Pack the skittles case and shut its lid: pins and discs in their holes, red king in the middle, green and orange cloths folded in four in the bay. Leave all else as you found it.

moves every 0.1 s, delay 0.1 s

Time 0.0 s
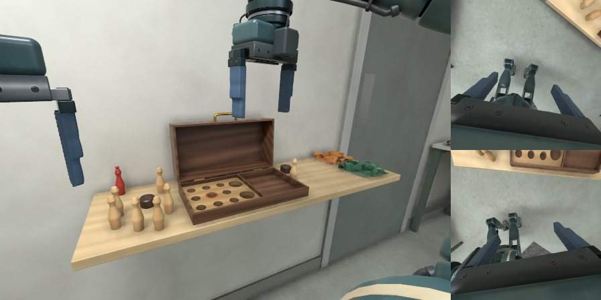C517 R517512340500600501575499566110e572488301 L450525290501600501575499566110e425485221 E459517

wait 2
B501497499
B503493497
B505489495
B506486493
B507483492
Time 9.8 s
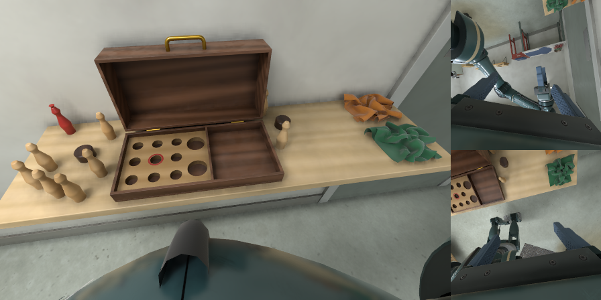C548 R576500316501600501599499514110e601476252 L526485311596525490516476596110e411489276 E492548

L481456537452479469500
L471463545449480469500
L462474550447481469500
L454487554445482469500
L448501555445483469500
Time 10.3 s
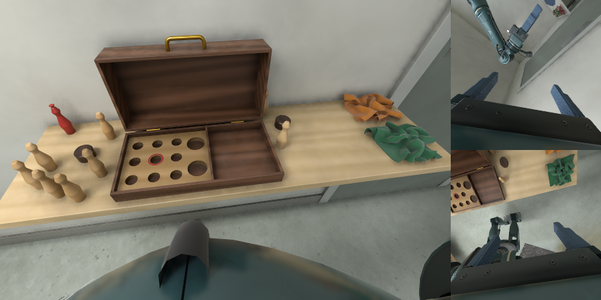C548 R576500316501600501599499514110e601476252 L511466333593476529492563577110e399502278 E492548

L445515552445484469500e479529500
L443529548445484469500e479528497
L443542541445484469500e480527495
L443552533448483470500e482524493
L444556525453481474500e484522492
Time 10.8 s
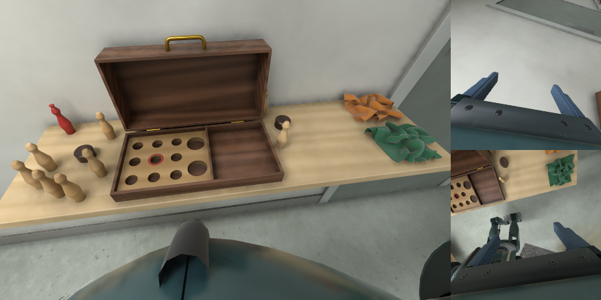C548 R576500316501600501599499514110e601476252 L482480357563485576533594492110e388516276 E492548

L445558516456479477500e486522493
L448560507459479479500e487520492
L450561498461478480500e487517490
L453560490463477482500e488515489
L457558482466477485500e490514490
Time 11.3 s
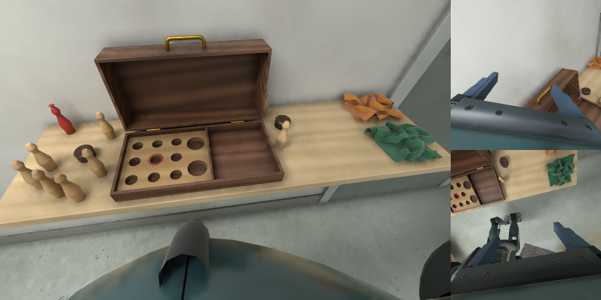C548 R576500316501600501599499514110e601476252 L454511361533530589576547456110e381526271 E492548

L460554476468478487500e491514490
L463550472470479489500e491515490
L466545469473480491500e492511489
L469540466475480494500e492510489
L472534466477481496500e494508491
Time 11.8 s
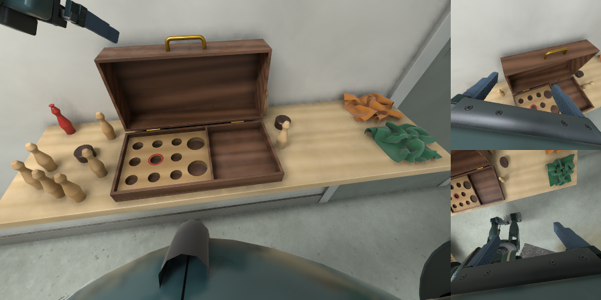C548 R576500316501600501599499514110e601476252 L435538347513570571597507476110e376533265 E492548

L476528467479483497500e496508494
L479523469482485498500e496509494
L481519471485487499500e496507493
L484516475487489500500e497504494
L486512478489490500500e497502494
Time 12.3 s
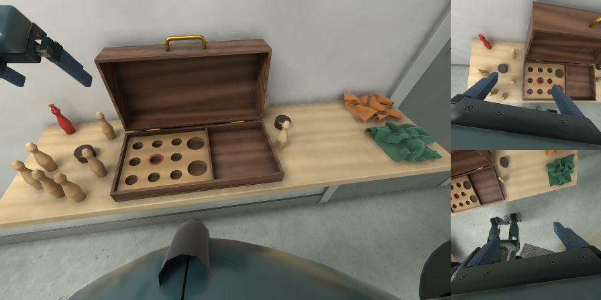C548 R576500316501600501599499514110e601476253 L423551330500589546600498503110e374537261 E492548

L489509482491492500500e498503496
L492506487494494501500
L495504492496497501500
L498502496
L500500499499500500500
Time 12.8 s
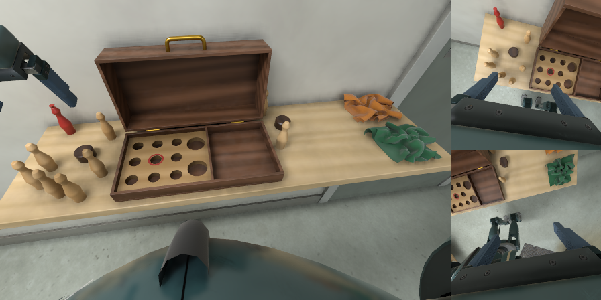C548 R576500316501600501599499514110e601476252 L419555323495594534599500514110e373538259 E492548

L500500500
hold
hold
L500506501500500500460
L499513503500500500460
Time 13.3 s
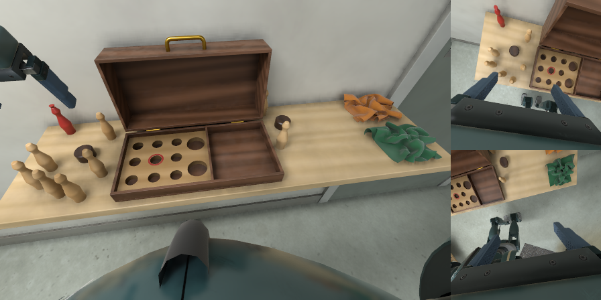C548 R576500316501600501599499514110e601476252 L419555323495594534599500514110e373538259 E492548

L498521505500500500460
L498526506500500500460
L499530507500500500460
L499530507500500500463
L498529507
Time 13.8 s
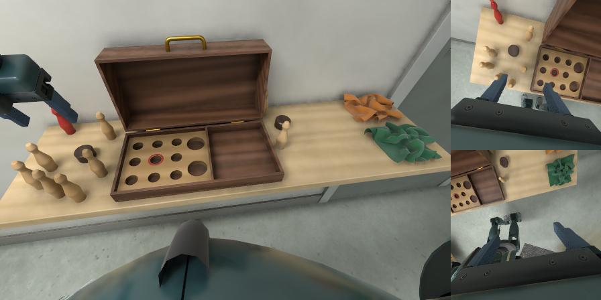C548 R576500316501600501599499514110e601476252 L418568325495594534599500514065e372543257 E492548

L498529506
L498529506
L498529507
L498529507
L498528506
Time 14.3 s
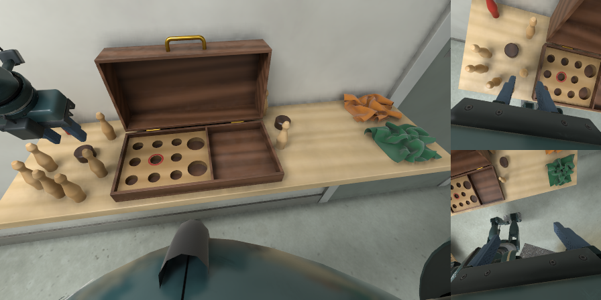C548 R576500316501600501599499514110e601476252 L417583329495594533599500514042e372549256 E492548

L499524505
L499517504
L499509502
hold
hold
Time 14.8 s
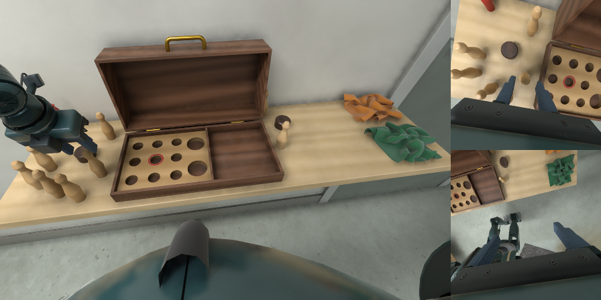C548 R576500316501600501599499514110e601476252 L416593331495594534599501514042e372552255 E492548

hold
L500502501
L500506502
L500510503
L499513504
L499514505
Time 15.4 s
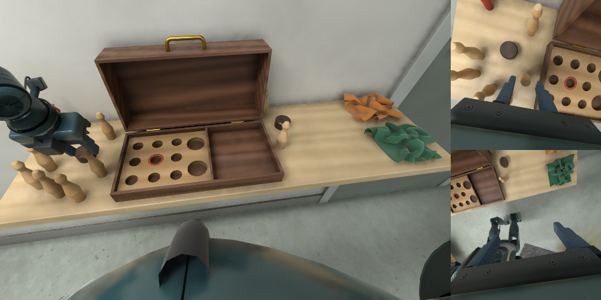C548 R576500316501600501599499514110e601476252 L416595332495594534599501514042e373553256 E492548

L499514505
L500511504
L500508502
L500504501
L499502500
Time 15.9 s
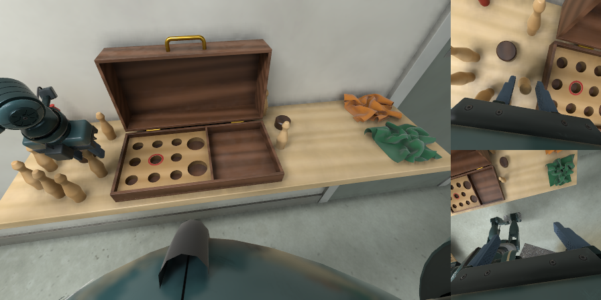C548 R576500316501600501599499514110e601476252 L415601334495594534599501514042e374555256 E492548

hold
L500500500500500499460
L500499500500500499460
L500499500500500500461
L500500500
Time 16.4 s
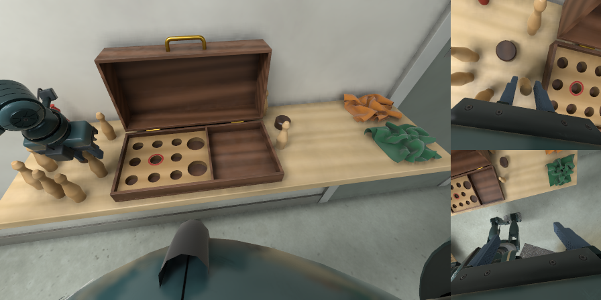C548 R576500316501600501599499514110e601476252 L415601334495594534599500514025e373555256 E492548

hold
hold
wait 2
L500494500e499494501
L500486500
L500476500
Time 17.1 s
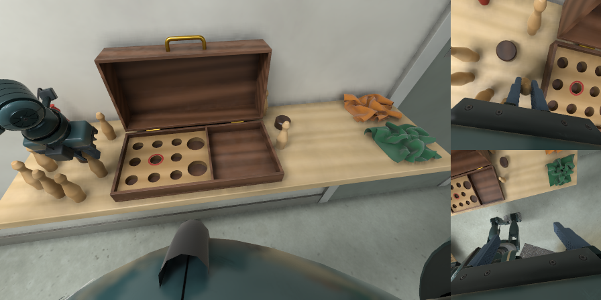C548 R576500316501600501599499514110e601476252 L415599334495594534599500514020e373553256 E492548

L500471500
L501469502
L505473503
L513478509
L521485515
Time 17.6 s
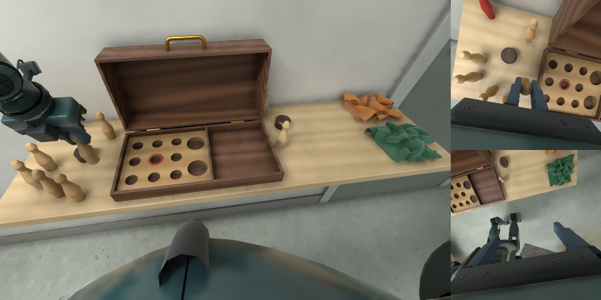C548 R576500316501600501599499514110e601476253 L417585335495594534599500514020e375549261 E492548

L530492521
L535497524
L538500526
L538500526
L538500526501500500500e530497532
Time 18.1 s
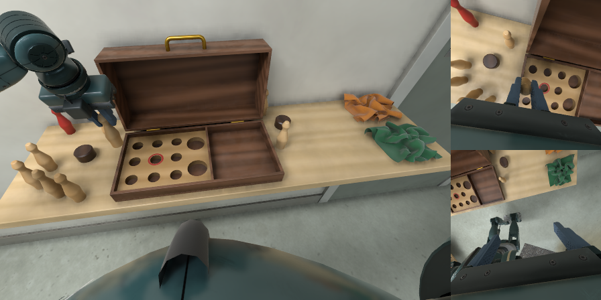C548 R576500316501600501599499514110e601476252 L433582347495594533599500514020e387550279 E492548

L537501525
L529505520
L520512513
L510517506
L504520502
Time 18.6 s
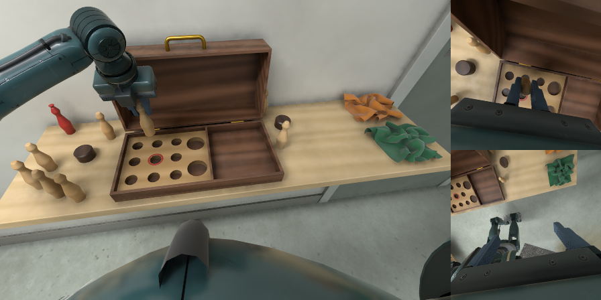C548 R576500316501600501599499514110e601476252 L448586357495594534599500514020e398551289 E492548

L500518500
L500513500
L500507500
hold
hold
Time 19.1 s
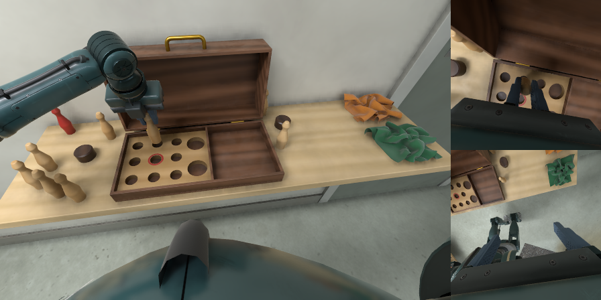C548 R576500316501600501599499514110e601476252 L449593357495594534599500514020e399554288 E492548

hold
L499501500
L498504500
L499507500
L500509500
L500509499
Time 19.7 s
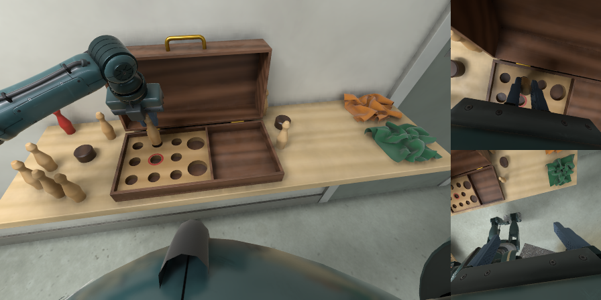C548 R576500316501600501599499514110e601476252 L448595357495594534599500514020e398555288 E492548

L500509499
L500509500
L500509500
L500506500
L500502500500500500516
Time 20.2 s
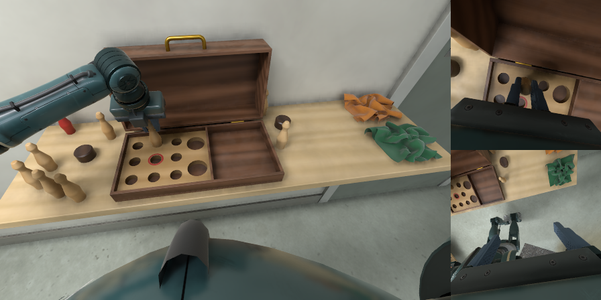C548 R576500316501600501599499514110e601476252 L448600357495594534599500514020e398557287 E492548

hold
L500500500
hold
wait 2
L500494500
L500486500
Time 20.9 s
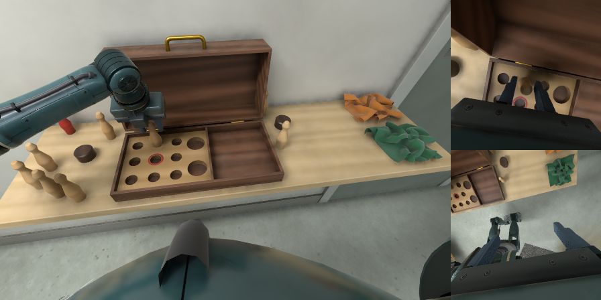C548 R576500316501600501599499514110e601476253 L448599357495594534599500514036e398557287 E492548

L500476500
L499472499500500500506e499484503
L496473495
L490478490
L483487481
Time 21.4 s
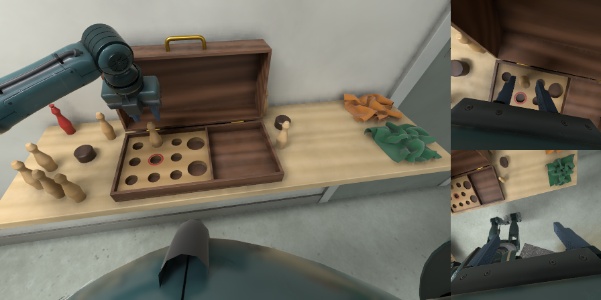C548 R576500316501600501599499514110e601476252 L447587356495594534599500514042e396551287 E492548

L476494474
L473499469
L472500468
L472500468
L471500468
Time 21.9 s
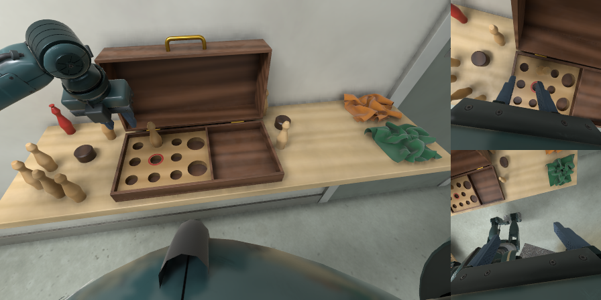C548 R576500316501600501599499514110e601476252 L435585341495594534599500514042e382551273 E492548

L471501468
L472501468
L471500468
L472500468
L472501468
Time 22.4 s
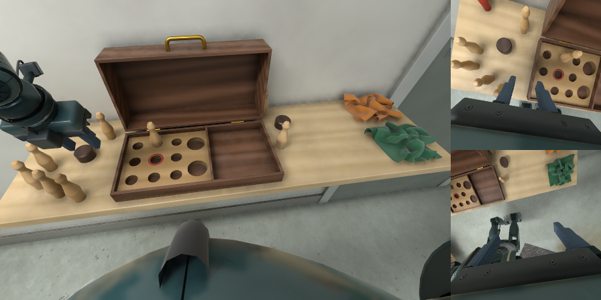C548 R576500316501600501599499514110e601476252 L420585324495594534599500514042e370549251 E492548

L474502470
L480509478
L489516488
L496518496
L499514499
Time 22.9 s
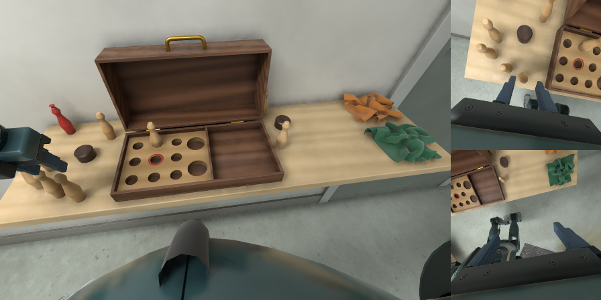C548 R576500316501600501599499514110e601476253 L410589313495594534599500514042e367546236 E492548

L500508500
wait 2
L500500500
hold
L500503501
L499506502
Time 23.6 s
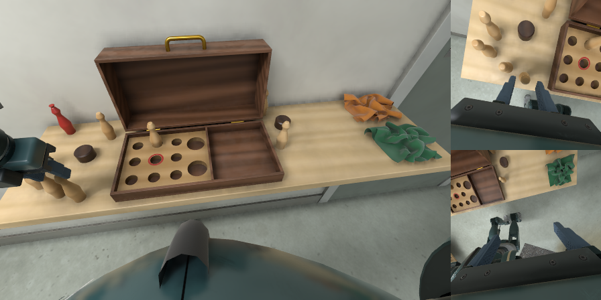C548 R576500316501600501599499514110e601476252 L410592313495594534599500514042e367546235 E492548

L499510504
L499513505
L499515505
L500514505
L500511504
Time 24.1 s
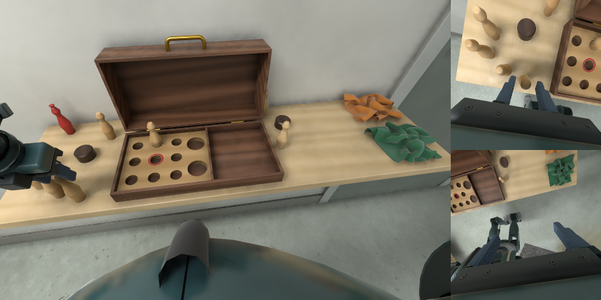C548 R576500316501600501599499514110e601476252 L409598315495594534599500514042e367548237 E492548

L499508503
hold
hold
hold
L500500500500500500460
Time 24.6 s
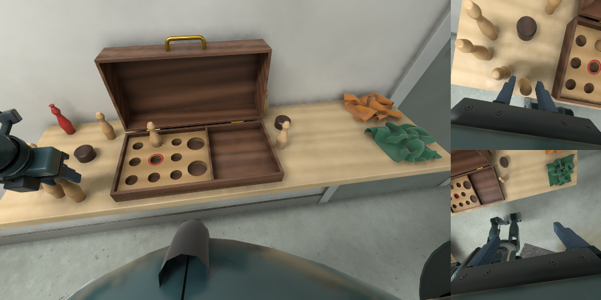C548 R576500316501600501599499514110e601476252 L409601316495594534599500514042e367549237 E492548

L500500500500500500460
L500500500500500500463
hold
hold
hold
